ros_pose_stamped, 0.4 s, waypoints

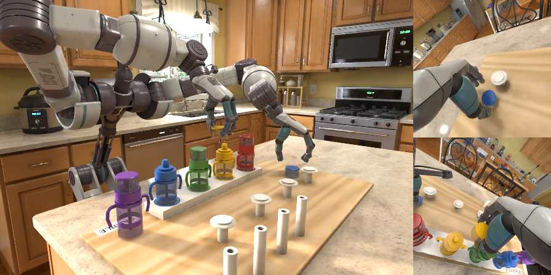R 677 -4 220, -1 0 -100, 99 -16 -1, 41, tips 21 25 153, 35 87 155, 8 87 154. L 794 283 89, 0 0 -100, -74 -67 0, 71, tips 22 -12 153, 34 -103 154, 9 -104 154. Base. Camera 1218 -667 373, -65 73 -21, 74 67 0
right_pose: {position: {x: 0.6768, y: -0.0040, z: 0.2196}, orientation: {x: -0.761, y: -0.649, z: 0.002, w: 0.004}}
right_gripper: {position: 0.0411}
right_thumb: {thumb_x: 0.0213, thumb_y: 0.0251, thumb_z: 0.1529}
right_index: {index_x: 0.0345, index_y: 0.0866, index_z: 0.1546}
right_middle: {middle_x: 0.0083, middle_y: 0.0866, middle_z: 0.1541}
left_pose: {position: {x: 0.7939, y: 0.2830, z: 0.0890}, orientation: {x: 0.914, y: -0.405, z: -0.001, w: 0.002}}
left_gripper: {position: 0.0706}
left_thumb: {thumb_x: 0.0217, thumb_y: -0.0124, thumb_z: 0.1531}
left_index: {index_x: 0.0337, index_y: -0.1034, index_z: 0.1542}
left_middle: {middle_x: 0.0094, middle_y: -0.1036, middle_z: 0.1538}
base: {forward: 0.0000, left: 0.0000, turn_left: 0.000}

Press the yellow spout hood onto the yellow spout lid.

right_pose: {position: {x: 0.6552, y: 0.0489, z: 0.1993}, orientation: {x: -0.760, y: -0.650, z: 0.002, w: 0.006}}
right_gripper: {position: 0.0262}
right_thumb: {thumb_x: 0.0245, thumb_y: 0.0605, thumb_z: 0.1426}
right_index: {index_x: 0.0319, index_y: 0.0682, index_z: 0.1497}
right_middle: {middle_x: 0.0078, middle_y: 0.0701, middle_z: 0.1482}
left_pose: {position: {x: 0.7942, y: 0.2831, z: 0.0829}, orientation: {x: 0.917, y: -0.400, z: 0.000, w: 0.002}}
left_gripper: {position: 0.0708}
left_thumb: {thumb_x: 0.0217, thumb_y: -0.0121, thumb_z: 0.1531}
left_index: {index_x: 0.0337, index_y: -0.1035, index_z: 0.1542}
left_middle: {middle_x: 0.0093, middle_y: -0.1037, middle_z: 0.1538}
base: {forward: 0.0000, left: -0.0002, turn_left: 0.000}
